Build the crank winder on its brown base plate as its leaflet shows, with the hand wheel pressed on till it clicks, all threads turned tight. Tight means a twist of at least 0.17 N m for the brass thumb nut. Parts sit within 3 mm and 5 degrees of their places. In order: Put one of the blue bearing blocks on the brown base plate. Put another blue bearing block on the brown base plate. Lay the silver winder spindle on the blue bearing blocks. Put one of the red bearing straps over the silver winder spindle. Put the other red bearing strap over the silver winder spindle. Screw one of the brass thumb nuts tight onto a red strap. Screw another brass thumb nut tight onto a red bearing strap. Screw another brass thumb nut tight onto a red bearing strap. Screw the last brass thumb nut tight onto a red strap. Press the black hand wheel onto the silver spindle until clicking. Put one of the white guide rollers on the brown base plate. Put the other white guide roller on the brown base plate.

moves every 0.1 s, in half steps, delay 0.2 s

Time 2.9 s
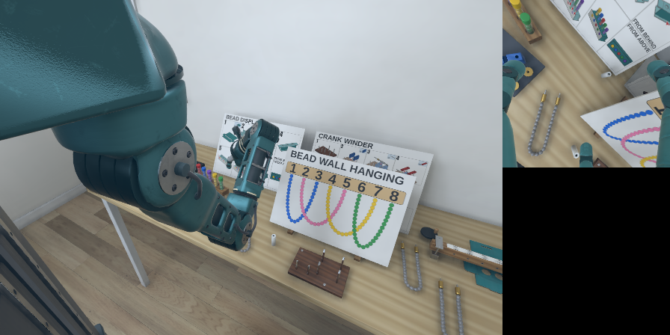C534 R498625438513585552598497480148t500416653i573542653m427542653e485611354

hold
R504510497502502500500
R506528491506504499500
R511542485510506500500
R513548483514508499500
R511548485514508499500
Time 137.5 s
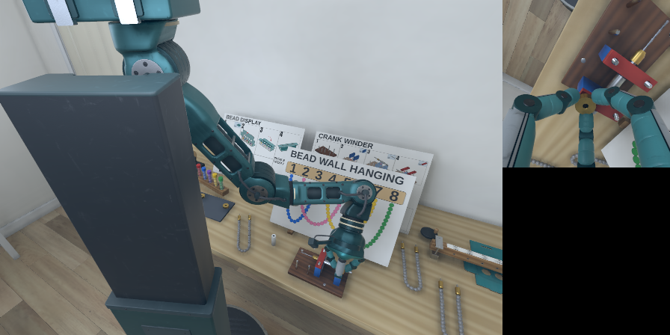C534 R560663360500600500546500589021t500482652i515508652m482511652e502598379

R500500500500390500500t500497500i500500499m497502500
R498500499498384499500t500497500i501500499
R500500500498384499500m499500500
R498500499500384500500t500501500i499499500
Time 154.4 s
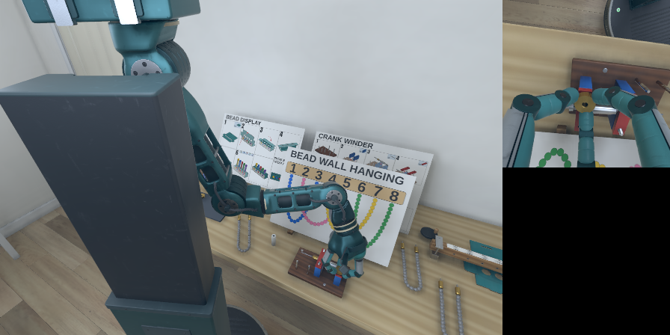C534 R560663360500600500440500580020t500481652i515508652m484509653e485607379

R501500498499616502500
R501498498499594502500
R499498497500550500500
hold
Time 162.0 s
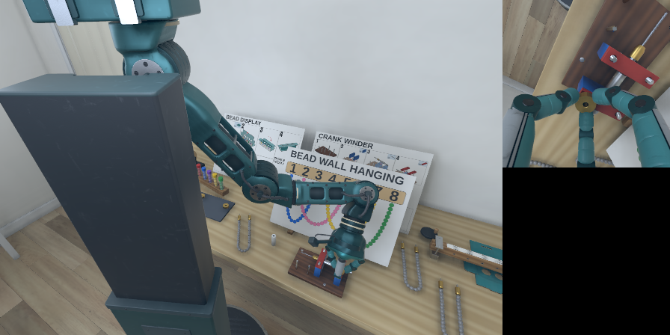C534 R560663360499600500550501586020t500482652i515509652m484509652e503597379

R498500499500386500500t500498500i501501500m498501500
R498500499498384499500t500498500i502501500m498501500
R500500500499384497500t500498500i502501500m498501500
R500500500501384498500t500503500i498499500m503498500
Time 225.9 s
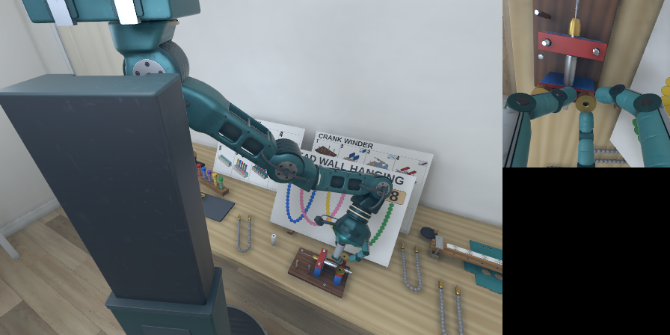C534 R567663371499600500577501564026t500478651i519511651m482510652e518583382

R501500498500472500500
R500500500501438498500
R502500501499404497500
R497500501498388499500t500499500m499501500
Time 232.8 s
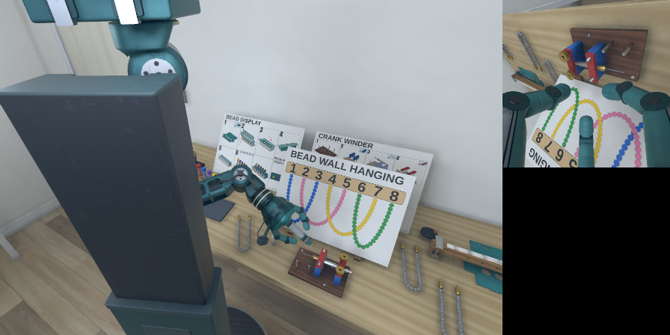C534 R533643374564577495469532589044t500470652i526515652m474515652e428608373

B460499533
B450498542
B447498544
R499500494 B452498538
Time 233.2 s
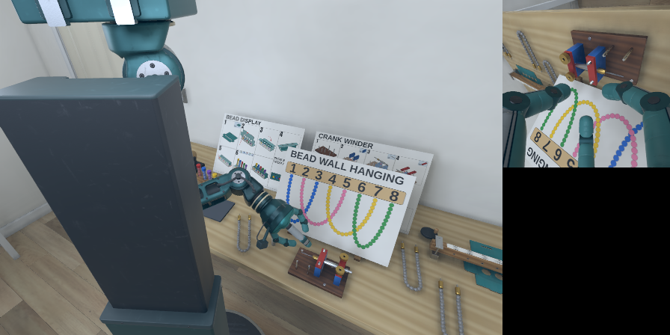C534 R532643371564577497465533588044t500470652i526515652m474515652e426608363

B464499529
B482500515
R502502513
hold
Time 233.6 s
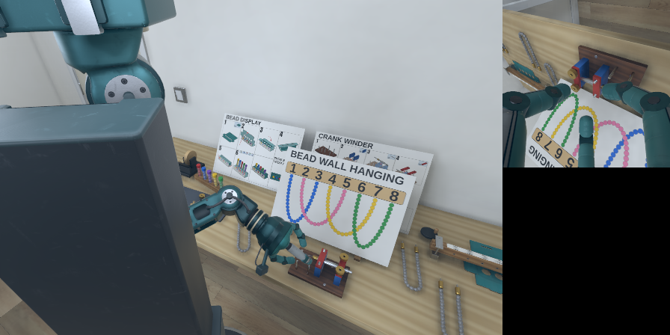C534 R529643357564577506455532584044t500470652i526515652m474515652e425608341

hold
hold
hold
hold
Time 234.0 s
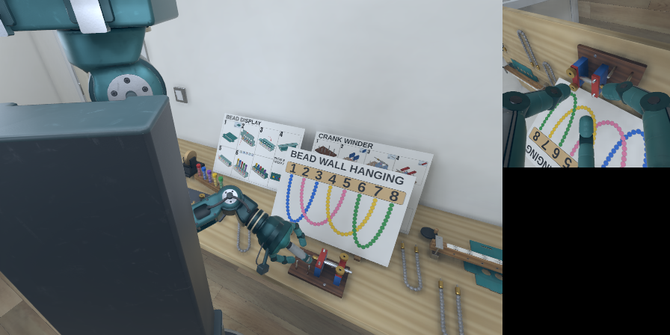C534 R529643359564577505454532583044t500470652i526515652m474515652e425608340

hold
hold
hold
hold
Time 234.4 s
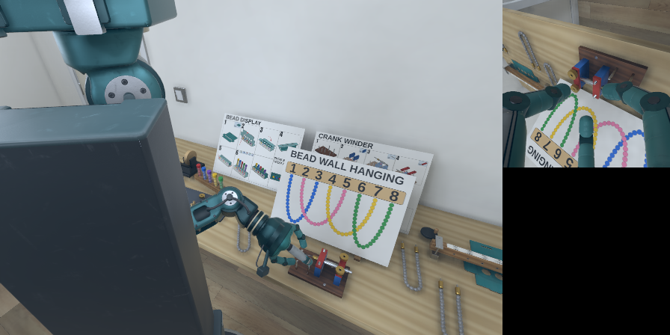C534 R529643357564577506455532583044t500470652i526515652m474515652e425608340

R479474497
R458454502500498500500t500503500i498499500m502499500
R456472531499490504500t500503499i496498499m504498499
R468508566496482510500t500513495i484491493m516491493
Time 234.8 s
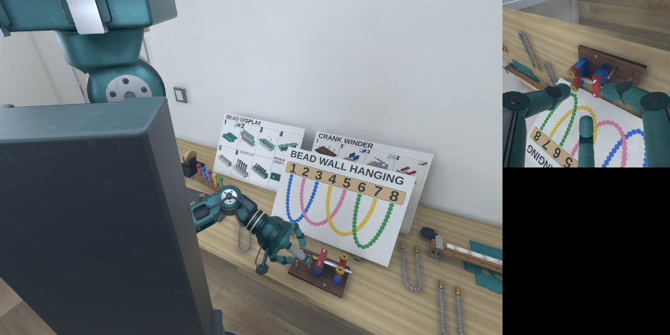C534 R529643358564577505455532583044t500470652i526515652m474515652e424608339

R481540590495476514500t500503500i497498500m503498500
R486560603495474514500t500508497i490494496m510494496
R482568604494472516500t500496503i506503504m494503504
R473566602492472515500
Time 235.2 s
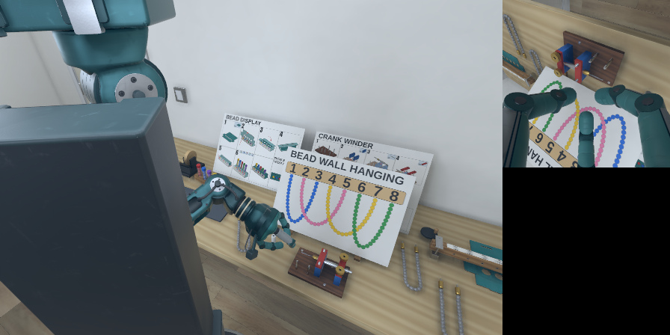C534 R520641369559580510444531577023t500479650i516509649m484509649e429608333

R463566598491472516500
R455566596490474520500
R447566592487474523500t500499500
R440564588486474525500
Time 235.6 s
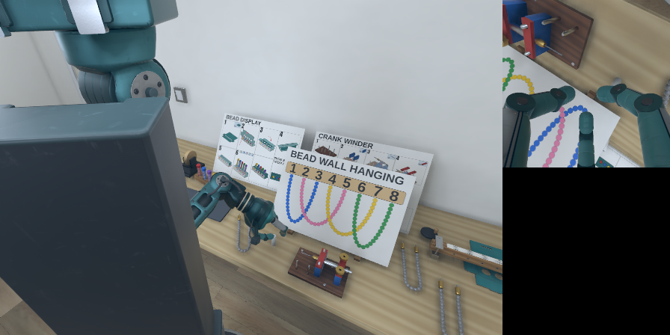C534 R515655391547587516427529562032t500476652i521512652m479512652e440611337

R431562583480478525500
R421554580472480526500
R409536575462484525500
R398518570454488521500
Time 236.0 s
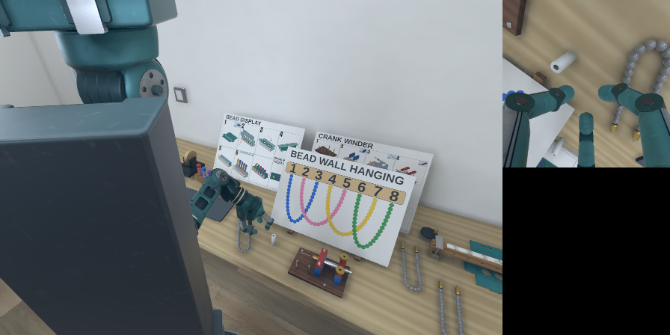C534 R502669410530595512414521546034t500475652i522513653m478513653e448613349

R395496570458490517500
R399482574470490513500
R408476582487488512500
R414476587499488513500
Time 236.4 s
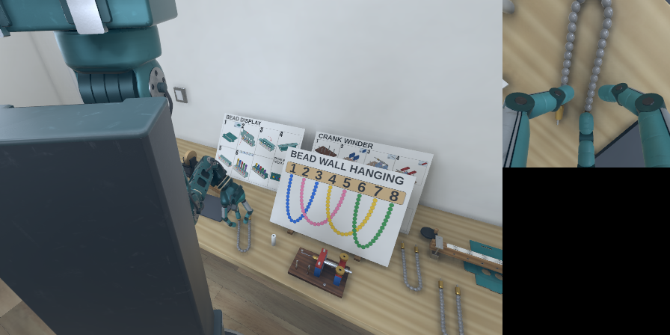C534 R484674422517598489408520532034t500475652i522513653m478513653e451610373

R422476591511488512500
R423478592516488512500
R426478586519488512500
R428478578518490510500
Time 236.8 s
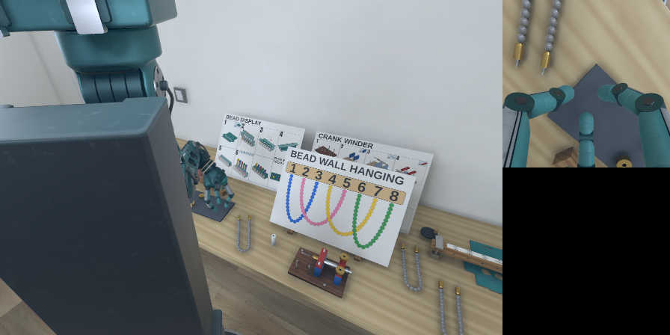C534 R463669442510598483403514522034t500475652i522513653m478513653e446603391

R433480563515492510500
R441486552512492511500
R457502536507494507500
R473516524506496505500
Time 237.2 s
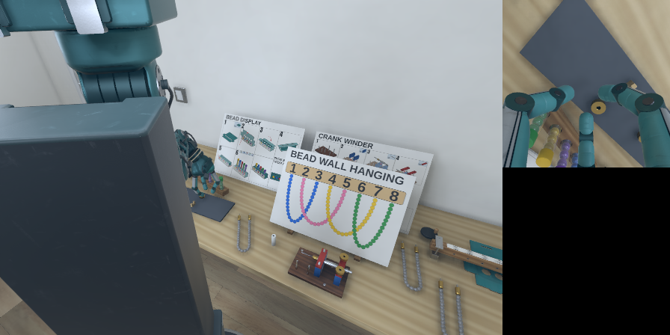C534 R448665459504600496401504516034t500475652i522513653m478513653e440597400

R487522512
R496520502
R500512500
hold
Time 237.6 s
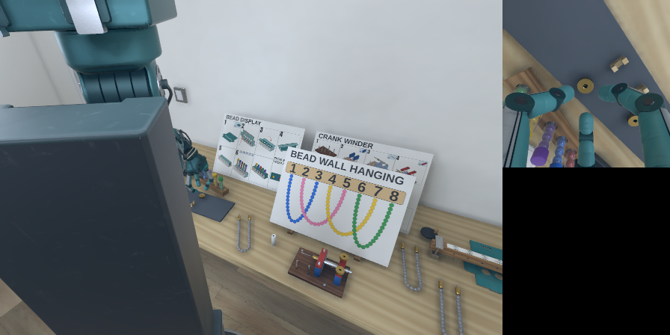C534 R441666465500600500401500512034t500475652i522513653m478513653e437594405

hold
hold
R503514497
R504528496
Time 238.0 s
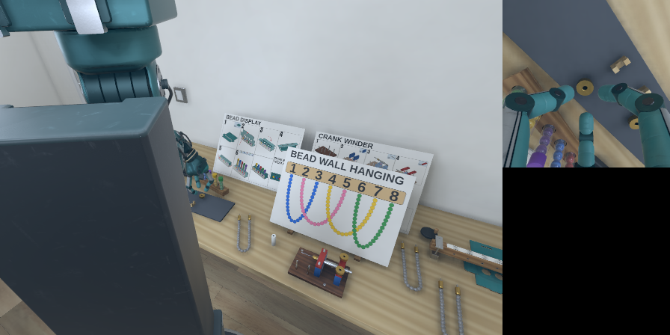C534 R441668465500600500401500512034t500475652i522513653m478513653e437593405

R504536496
R501532499501500499500
R500526500
R500516500
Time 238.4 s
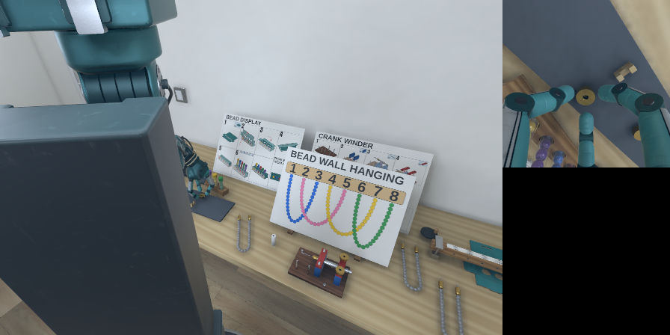C534 R442674464500600500401500512034t500475652i522513653m478513653e437592406

R500508500
R500502500
R500500500
Rt500503500i497498500m503498500
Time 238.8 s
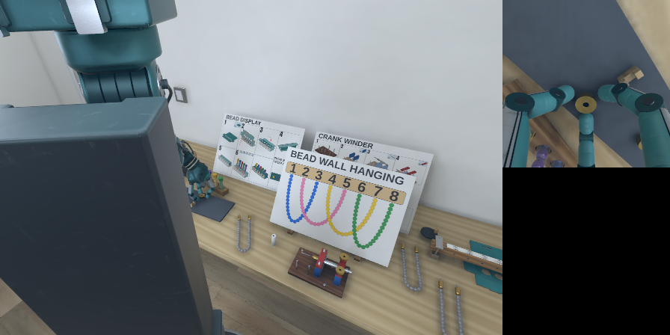C534 R441677464500600500401500512034t500475652i522513653m478513653e437590408

Rt500505500i495497500m505497500
Rt500505500
Rt500505500i495497500m505497500
Rt500505500i495497500m505497500
Rt500501500i495497500m501499500
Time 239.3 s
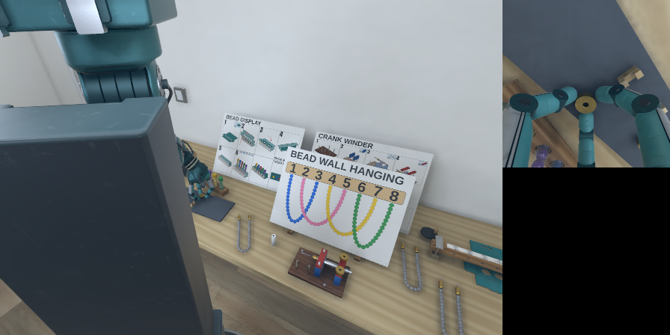C534 R441677464500600500401500512027t500478652i519511653m481511653e437590408

Rt500503499i496498498m504498498
Rt500506497i492496495m509495495
Rt500508496i491495494m510494494
Ri492495495
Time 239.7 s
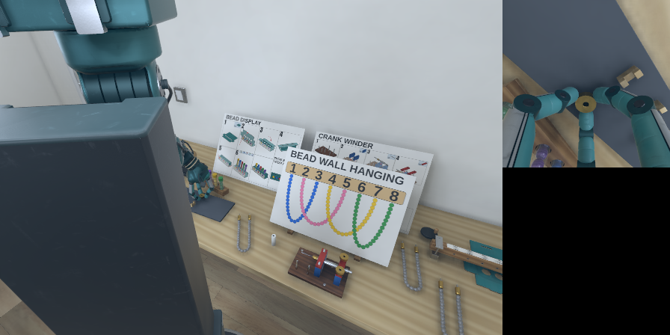C534 R441677464500600501401500512022t500480653i516509654m483510654e437590408

Rm509495496
Rt500506497i492496496
hold
R500494500
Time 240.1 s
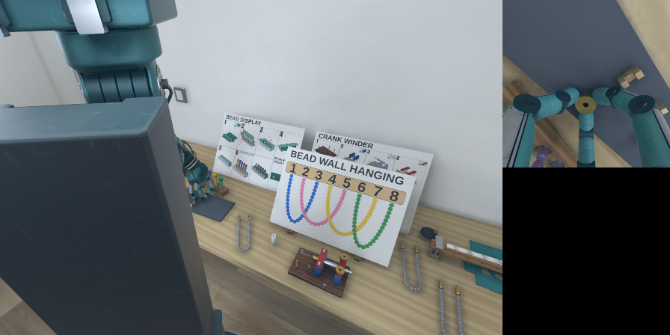C534 R442677464500600500401500512020t500481652i515509652m484509652e437590408

R503468503499500499500
R508442500497502500500
R532446473492504503500
R558470441486508506500
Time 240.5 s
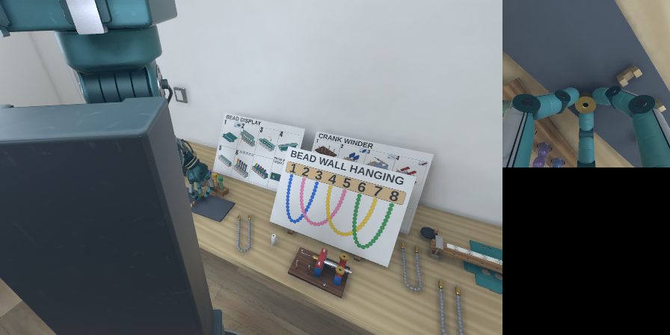C534 R442676464500600500401500512020t500481652i515509652m484509653e437591407

R576496418482512511500
R580510408481514512500
R576514399480514514500
R569510395480512517500
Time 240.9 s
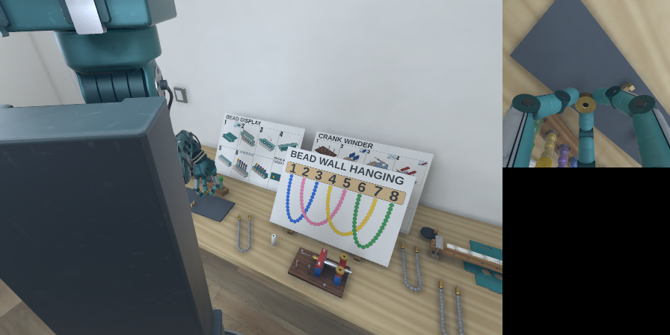C534 R451667454496600492402497518020t500481652i515509652m484509653e444600397

R566504393483512519500
R568498394486512522500
R572492395490510523500
R575486398494508524500
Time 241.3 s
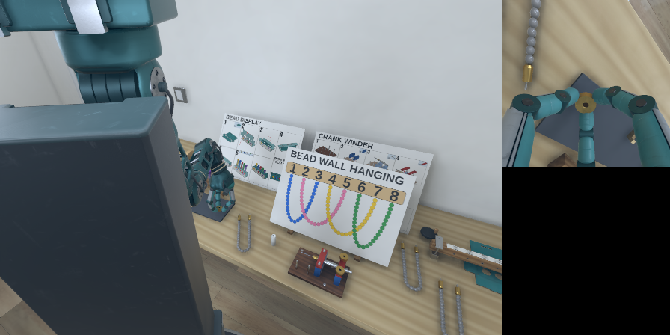C534 R466669432482596480405488528020t500481652i515509652m484509653e453607383

R575480398501506525500
R574478399507504522500i493496497m509494496
R574476399511502518500m509494496
R577476402515500510500m509494496
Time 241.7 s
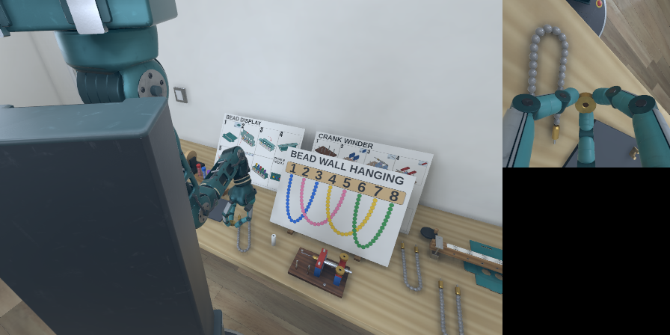C534 R479667413466591478410474534020t500481652i515509652m484509653e458611369

R589480416518496498500m509494496
R602484430519492488500m508494495
R612486447519490479500m508494495
R617486459515490471500m508493495
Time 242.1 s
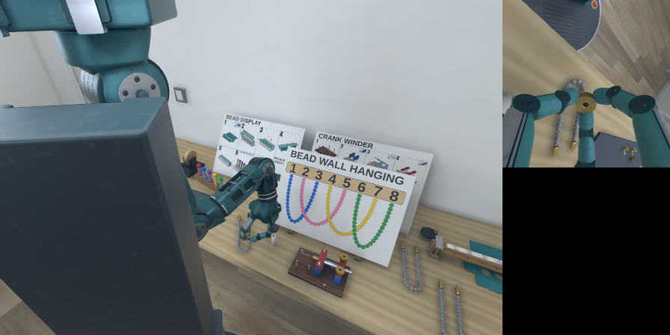C534 R494662392455588488414460532020t500481652i515509652m484509653e458612359

R618484463512492465500i493495497m508494496
R615480461509494465500m508494496
R604478459507494466500m508494496
R592478456504496469500m508493496
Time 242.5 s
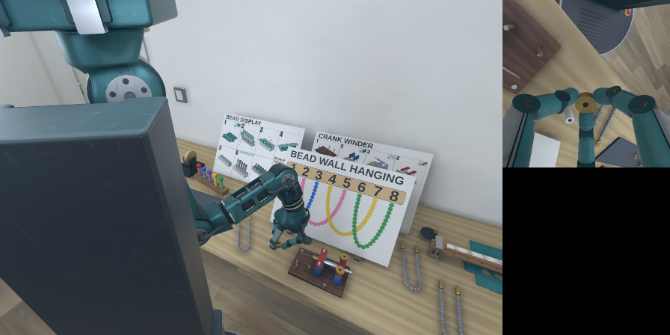C534 R521659380472596498406473521020t500481652i516509652m484509652e461612357

R578482460501496472500i493495496m508493496
R566490465499498477500i493495496m508493496
R543508476499500486500m508493496
R522524487500500492500i493495497m508493496
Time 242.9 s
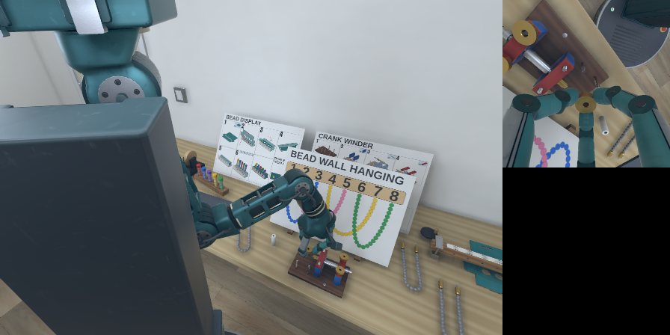C534 R540655371493600501402493518020t500481652i516509652m484509652e465611356

R507528495i493495497m508493496
R500522500i493495497m508493496
R499512501i493495496m508493495
Ri493495496m508493495
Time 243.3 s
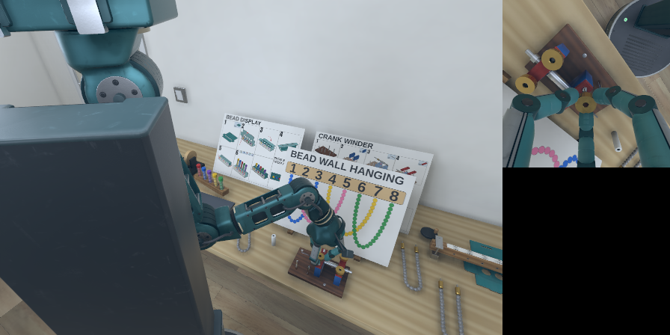C534 R547658367500600500402500517020t500481652i516509652m484509653e466611356

Ri493495496m508493495
Ri493495497m508493496
R500500500i493495496m508493496
R501502499500500497500i493495496m508493496
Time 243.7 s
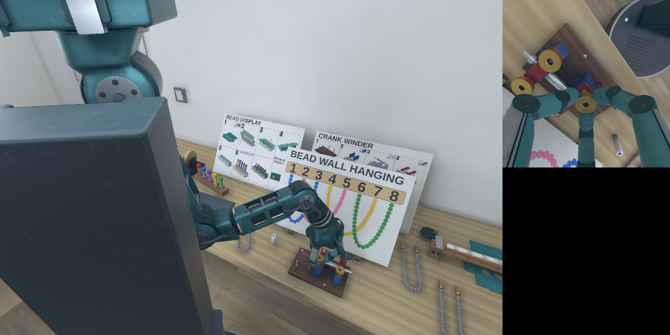C534 R547660367500600500402500517020t500481652i515509652m484509652e465611356

R504504498498500496500i493495497m508493496
R503506500i493495497m508493496
R501504501i493495497m508493496
R500504500i493495497m508493496
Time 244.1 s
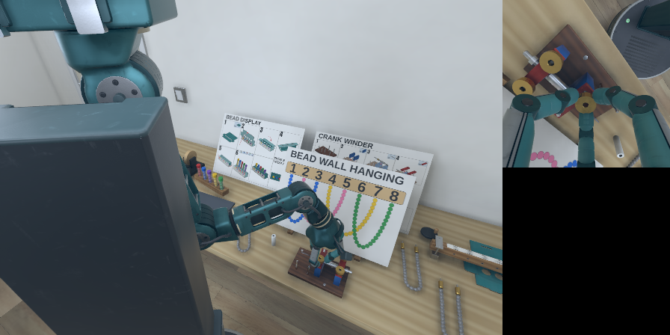C534 R547660367502600500402502517020t500481652i515509652m484509652e465611355

R500504500i493495497m508493496
R500506500i493495497m508493496
R500506500i493495496m508493496
R500504500i493495496m508493496
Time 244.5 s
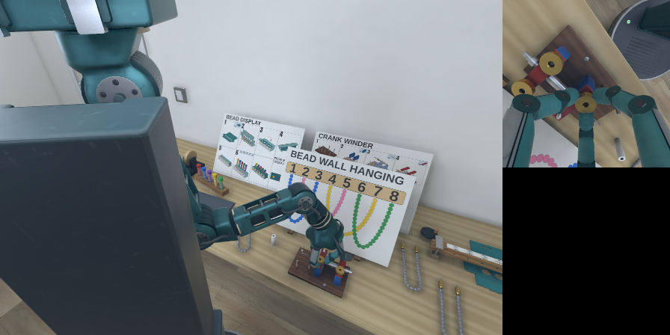C534 R547661367502600500402502517020t500481652i516509653m484509652e465611355

R500504500i493495496m508493496
R500506500t500507497i493495496m508493495
Ri493495497m508493496
R500502500501508501500i493495497m508493496
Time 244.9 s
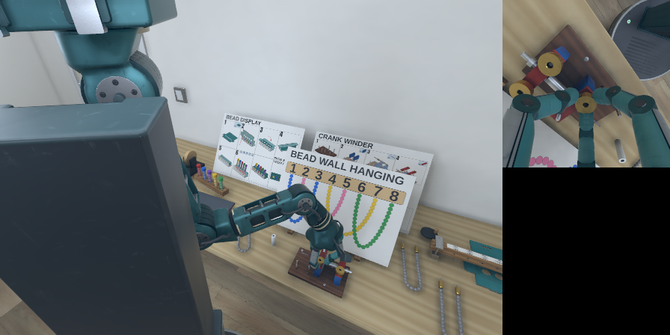C534 R547662367502600500402502517020t500481652i515509652m484509653e465611355

R500502500500520503500i493495497m508493496
R500502500500552503500i493495497m508493496
R500502500500582503500i493495497m508493496
R500502500500598500500t500506498i493495497m508493496
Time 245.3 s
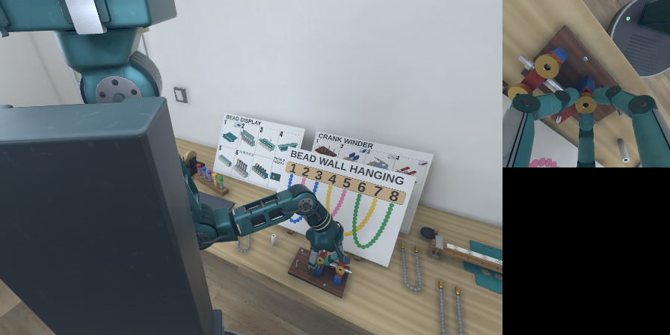C534 R547663367501600500403501524020t500481652i515509652m484509652e465611356

R500502500500602500500t500507498i493495497m508492496
R500502500499604501500i493495497m508492496
R501502499499604501500i494495496m508492495
R501502499499604501500i493495496m508492495
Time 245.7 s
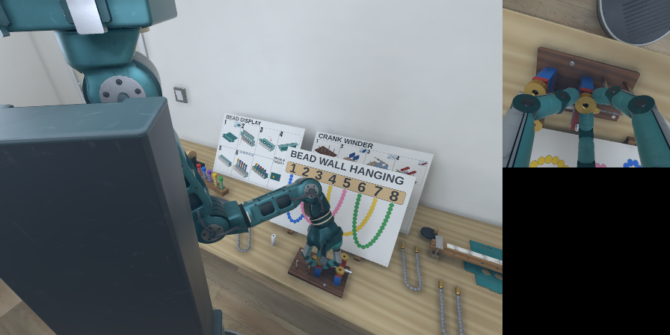C534 R547663367501600500430500572020t500481652i515509652m484509652e473609360

R501502499499596501500i493495496m508492495
R501502499499562501500t500506497i493495497m508493496
Ri493495497m508493496
Ri493495496m508493496
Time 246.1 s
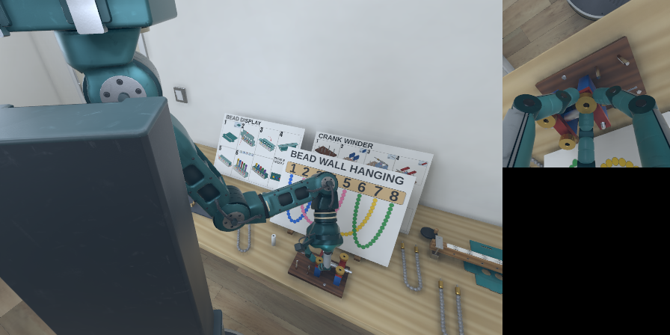C534 R547663367501600499497501600020t500482652i516509652m484509652e485604364

Ri493495496m508493496
R501502499501498501500t500505498i494496497m506494497
R501500499501490501500t500502499i498499499m502498499
R500498500501476501500t500499500i501500500m499500500
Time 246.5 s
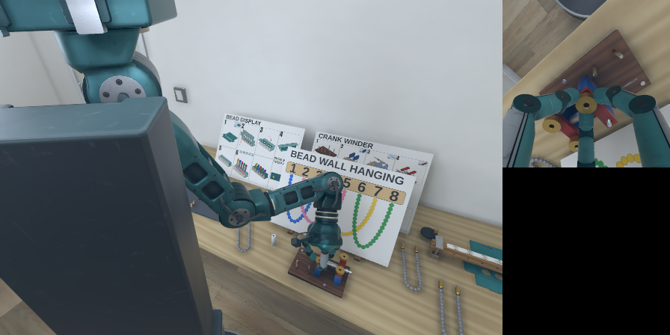C534 R547663367500600499516501599020t500482652i516509652m484509652e487603364

R500500500501442499500t500499500i501501500m499501500
R500500500501406499500t500498500i501501500m498501500
R499500499500388500500t500498500i502501500m498501500
R497498500500386500500t500497500i502501500m497502500
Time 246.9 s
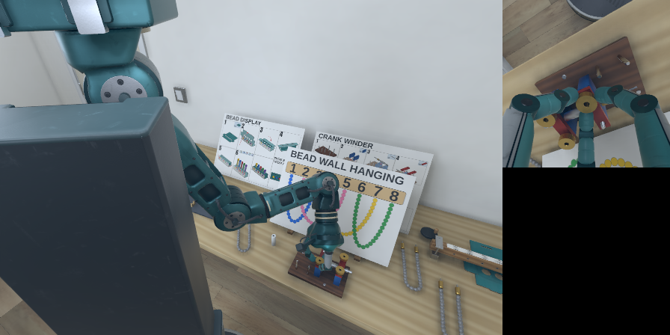C534 R547663367500600500496500600023t500480652i518510653m483510653e484605364

R499500499501386499500i503501500
R500500500501386499500t500503500i497498500m503498500
R500500500501386499500t500505500i496497500
R500500500500396497500m505497500
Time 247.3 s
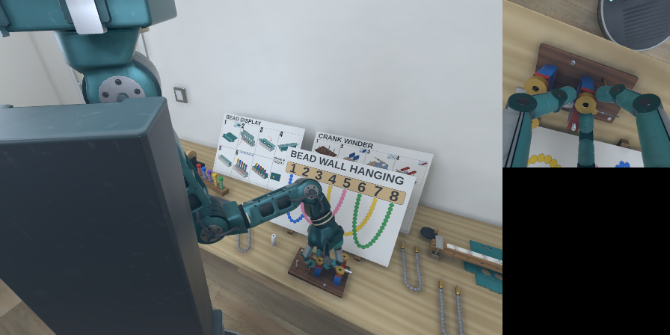C534 R547663367499600500418500557029t500477652i520511653m480512653e471610359

R501500499500438497500t500499500i495497500m505497500
R500500500501492499500t500501499i498499499m502499499
R499500499503546500500t500505498i494496497m506496497
R500502500501586501500t500509497i490494494m510494494
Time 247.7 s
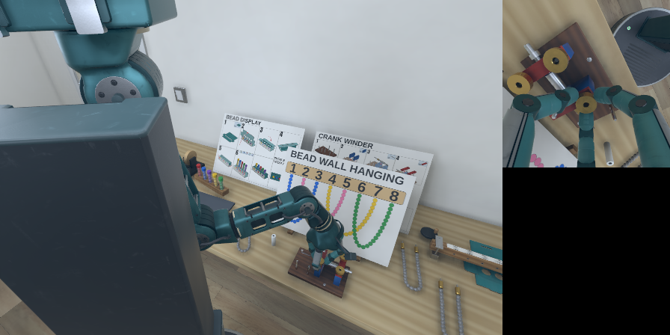C534 R547663367501600499400501503023t500480653i516510653m483510654e465611355

R501502501500608500500m511494494
R501500501499614501500t500509497i490494495m512493494
R500500500499616501500t500509496
R500500500499616501500
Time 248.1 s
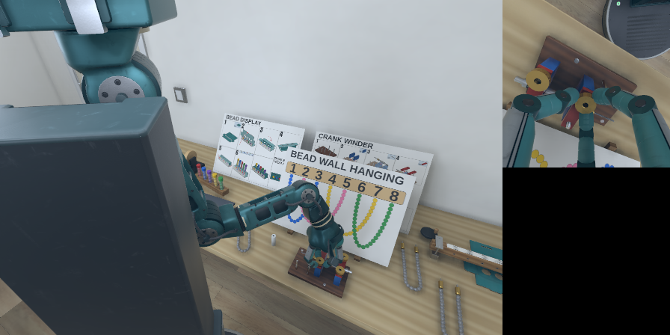C534 R547663367501600500420500560020t500481652i515509652m484509653e469610357

R501500501499616501500m511494494
R503500500499612501500t500507497i491495496m510494495
R501498499499570501500t500503499i496498498m504498498
R501498499499516501500t500499500i500500499m499500500
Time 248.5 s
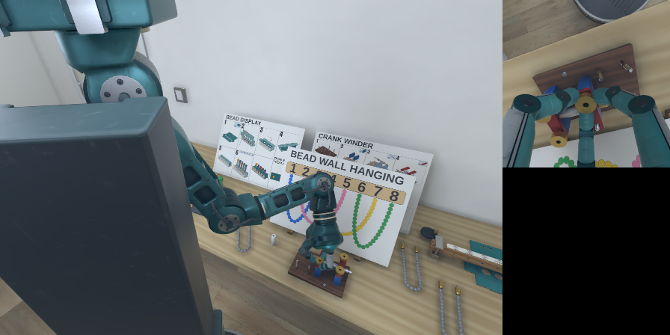C534 R547663367501600500491500600020t500482652i515509652m484509652e481606363

R501500499501456501500i501500500m499501500
R500500500501412501500t500498500i501501500m498501500
R499500499500390500500t500498500i501501500m498501500
R499500499501386499500t500496500i502501499m497502500
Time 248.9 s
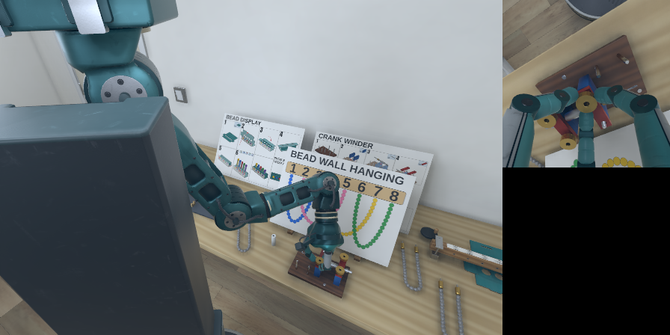C534 R547663367500600499499501600023t500480653i517510653m483510653e484604364

R499500499501386499500t500498500i502501499
R499500499501386499500t500502500i499499500m502499500
R499500501501386499500t500505500i497498501m505497500
R500500500501390499500t500505500
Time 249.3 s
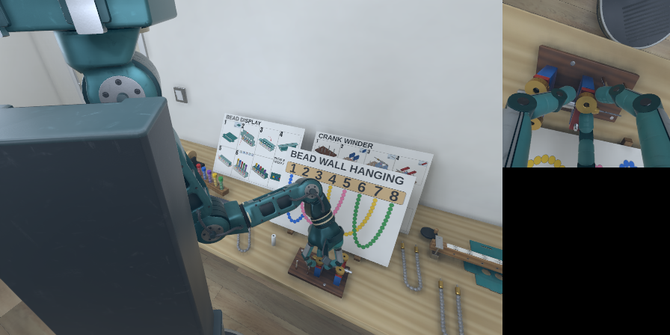C534 R547663367500600500427500568028t500477653i519511652m480511653e472610359

R501500499500428497500t500505500i496498500m505497500
R499500499500482497500t500500499m501500500
R497502500500538500500t500503498i495497497m507496496
R497502500501580501500t500507497i491495495m511494494
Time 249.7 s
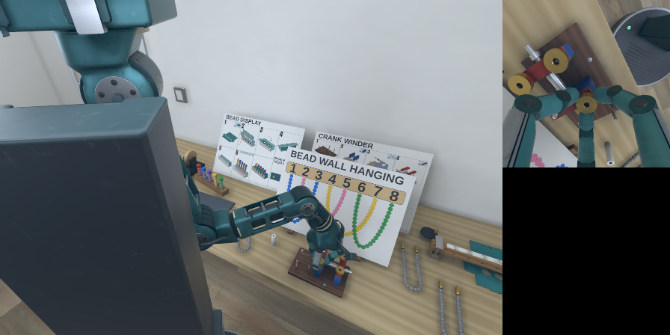C534 R547663367501600500400501503022t500481653i517510653m483510654e465611355

R500500500501604501500t500508497
R501500501500612500500t500509497i492495496m511494495
R501500501500616500500t500509496i491495496m512493494
R500500500500616500500i490494495
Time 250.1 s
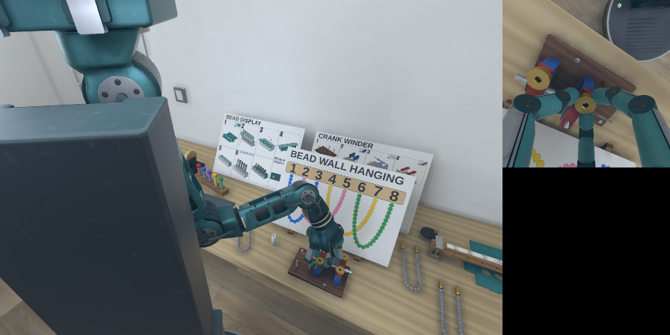C534 R547663367500600500412500548020t500481652i515509652m484509653e468611357

R500500500499616501500m512492493
R501500501499614501500m512493494
R501498499499580501500t500504498i496498498m506496497
R501498499500526500500t500501500i501500500m499500500
